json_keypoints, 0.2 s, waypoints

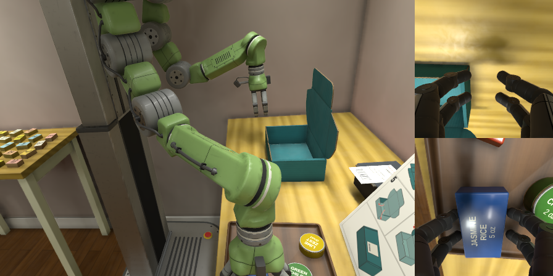R 374 -528 23, 2 -14 -99, 99 14 0, 67, tips 19 -42 147, 18 41 147, -18 42 147, -18 -42 147. L 422 169 135, 8 0 -100, 0 100 0, 36, tips 18 26 147, 18 -26 146, -18 -26 146, -18 26 147. Base. Camera 366 -829 521, -15 88 -44, 99 12 -10
{"right": {"points": [371.9, -511.0, 141.8, 331.3, -533.6, 22.9, 417.2, -521.7, 23.0], "thumb": [18.6, -41.8, 146.7], "index": [18.4, 40.9, 146.7], "middle": [-18.4, 41.6, 146.7], "ring": [-18.4, -41.8, 146.6]}, "left": {"points": [411.9, 168.6, 254.9, 421.9, 196.9, 135.4, 421.9, 140.7, 135.3], "thumb": [18.3, 26.1, 146.7], "index": [18.4, -26.1, 146.5], "middle": [-18.4, -26.5, 146.2], "ring": [-18.4, 26.1, 146.8]}, "base": [0.0, 0.0, 0.000]}

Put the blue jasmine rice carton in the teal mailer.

{"right": {"points": [372.1, -510.6, 141.9, 330.6, -533.4, 23.1, 417.8, -521.5, 23.0], "thumb": [18.6, -40.4, 146.7], "middle": [-18.4, 40.2, 146.7], "ring": [-18.4, -40.4, 146.7]}, "left": {"points": [412.2, 168.8, 254.8, 422.2, 196.9, 135.2, 422.2, 140.8, 135.2], "thumb": [18.3, 26.1, 146.6], "index": [18.4, -26.0, 146.5], "middle": [-18.4, -26.6, 146.2], "ring": [-18.4, 26.2, 146.8]}, "base": [0.1, 0.0, 0.000]}
